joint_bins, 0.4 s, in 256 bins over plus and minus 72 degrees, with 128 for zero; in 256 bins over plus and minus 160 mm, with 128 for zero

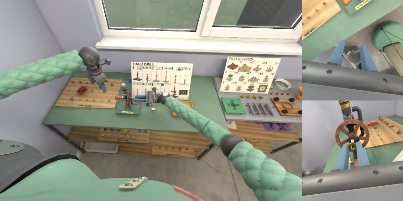R joints 39 10 -69 69 -44 48 -102, 692 280 143, -20 98 -6, 98 20 0, 18. L joints 29 73 -39 126 72 -92 12, 570 426 336, 0 0 -100, -56 -83 0, 34. Torso joints 904. Base. Camera 136 27 896, 59 15 -79, 25 -97 0

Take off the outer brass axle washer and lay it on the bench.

143 136 107 139 109 112 155 31 128 128 128 128 128 128 128 79 128 128 128 128
